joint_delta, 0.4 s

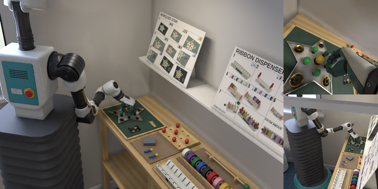R joints 16 -1 72 -37 -74 71, 494 -313 52, 0 -1 -100, 42 -91 0, 14, tips 15 32 125, 24 61 125, 6 62 126, -10 43 56, -22 42 51. Torso joints 447. Base. Camera -1188 -743 1160, 85 18 -49, 21 -98 1

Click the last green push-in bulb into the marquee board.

R500500501501498499519t500490500i500510500m500509500r500499505l500498505 B500500500
